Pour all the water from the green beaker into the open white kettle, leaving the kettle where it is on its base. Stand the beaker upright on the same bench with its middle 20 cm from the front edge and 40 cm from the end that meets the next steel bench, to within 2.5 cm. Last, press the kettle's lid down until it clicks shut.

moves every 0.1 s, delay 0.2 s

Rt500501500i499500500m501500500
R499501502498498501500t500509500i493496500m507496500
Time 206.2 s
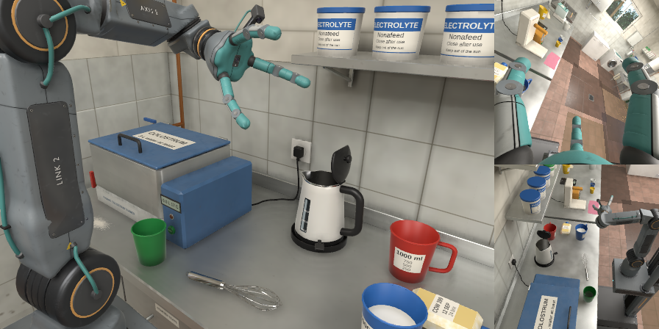C522 R511522393568529432433486427142t500418647i571541647m429541647e429499368

R496504507496494503500t500508503i489494504m511494504
R493509512493490505500t500503500i497498500m503498500
R489513517490486507500t500501499i498499499m502499499
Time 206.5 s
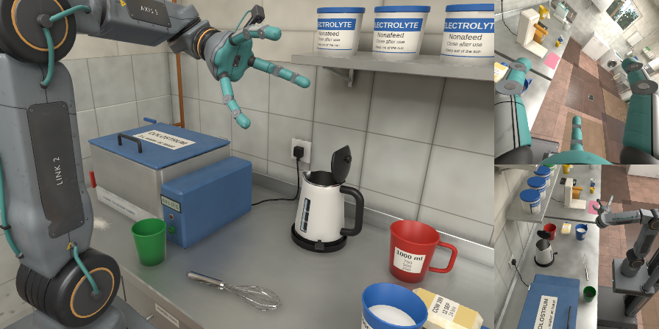C522 R511522394568529432433486427142t500421647i568540647m432540647e429499368

R487516520488483509500t500500498i501500498m499500498
R485517522486481510500t500502499i499499499m501499499
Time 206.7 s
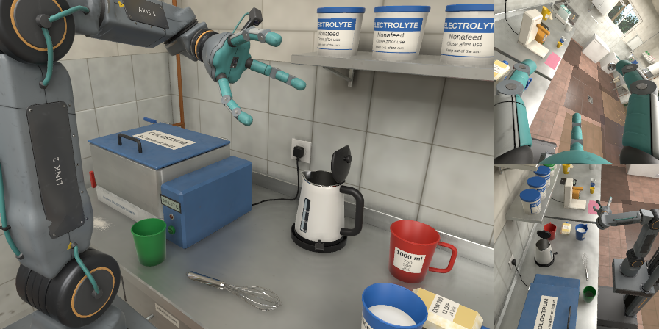C522 R510523395570528434437482425130t500425648i563536649m437536649e429499367

R484518522486480510500t500504501i494497501m506497501
R484519523485480510500t500516502i480488502m520488502
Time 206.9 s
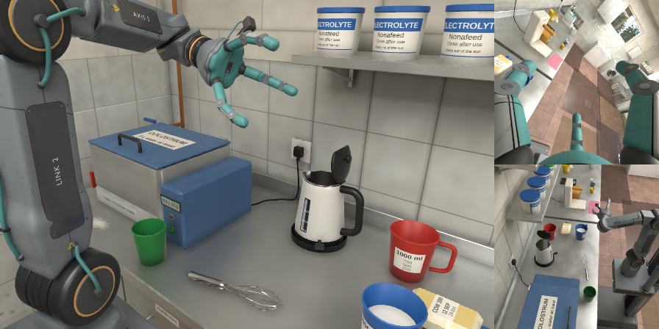C522 R508525398574527439444475421130t500426647i563536647m437536647e428499366

R483520523485480509500t500506501i494496501m506496501
R483520523485480509500t500497498i506503498m494503498
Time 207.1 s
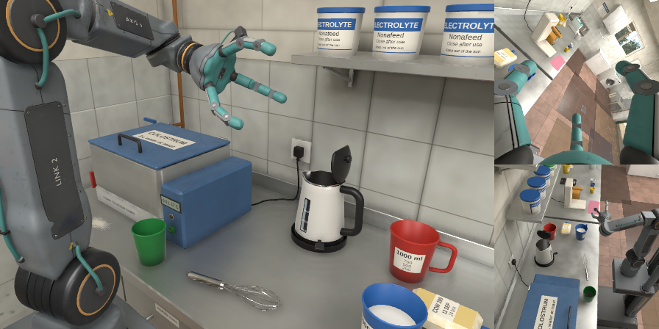C522 R506528402579527445454466418127t500427647i562535647m438535647e428499364

R482520523486480509500t500492498
R481520522486480509500i508505498m492505498
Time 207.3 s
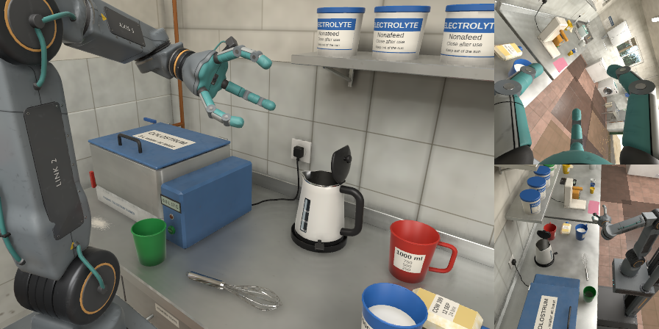C522 R503531406583526451465457417103t500437648i550529649m450529649e427499363

R481521523486480509500t500498500
R480521523485480509500
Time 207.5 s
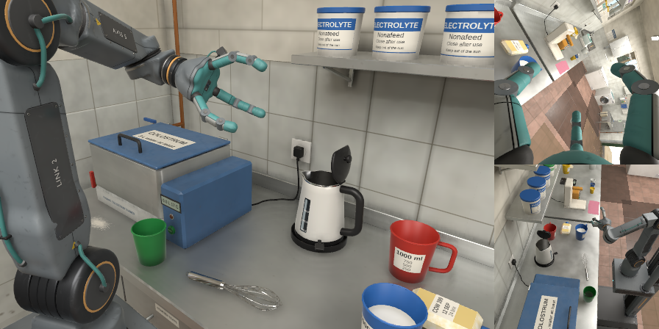C522 R500534410587527458476449417121t500430647i559534647m441534647e427500362

R480521523485480509500
R480521522485480509500
